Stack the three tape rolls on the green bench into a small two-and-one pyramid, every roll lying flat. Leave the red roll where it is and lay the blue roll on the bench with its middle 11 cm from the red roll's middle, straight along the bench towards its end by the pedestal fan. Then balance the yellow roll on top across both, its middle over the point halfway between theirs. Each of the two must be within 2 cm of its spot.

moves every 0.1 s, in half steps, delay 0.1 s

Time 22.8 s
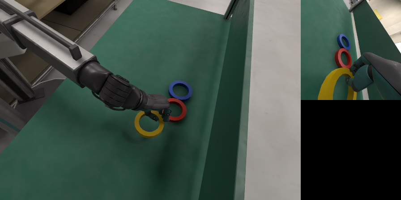C558 R523639322525593474581494559009t515537622i520562623m505561623r487557619l472558608e468592329

R566500578500488500500
R565500580500488500500
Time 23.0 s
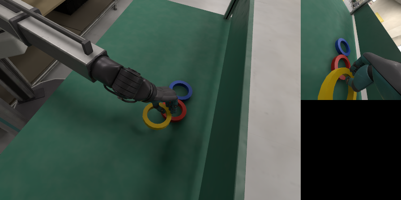C558 R528639328526593475579494561009t515537622i520562623m505561623r487557619l472558608e474592334

R563500579500488500500
R565500577500490497500
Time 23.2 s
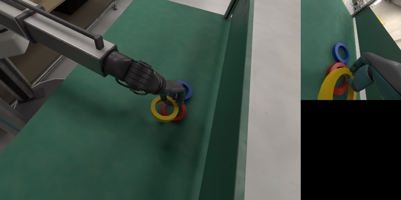C558 R535639336527593476576495565009t515537622i520562623m505561623r487557619l472558608e481592340

R559504572500492497500
R550506563500492500500
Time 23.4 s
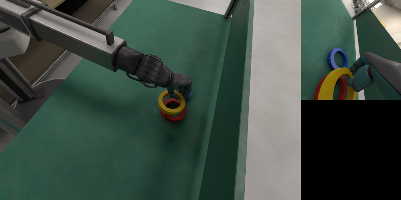C558 R543639345528593477573494568009t515537622i520562623m505561623r487557619l472558608e488592346

R537512545
R524516528
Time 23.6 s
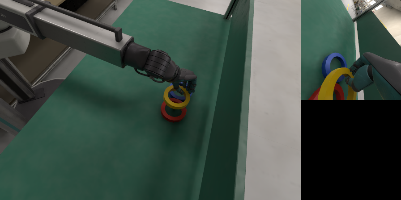C558 R549640353529593478571495570009t515537622i520562623m505561623r487557619l472558608e493593351

R510510515
hold
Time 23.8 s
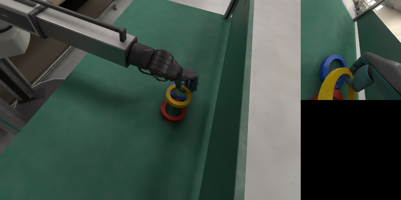C558 R551642355529593478571494570009t515537622i520562623m505561623r487557619l472558608e496594354

hold
Rm500489495
hold
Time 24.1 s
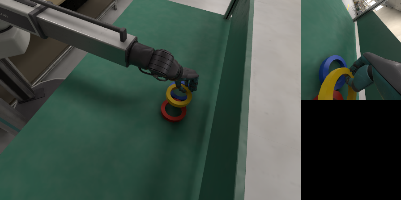C558 R551642356529593478571494570009t515537622i520562623m505561623r487557619l472558608e496595354

hold
hold
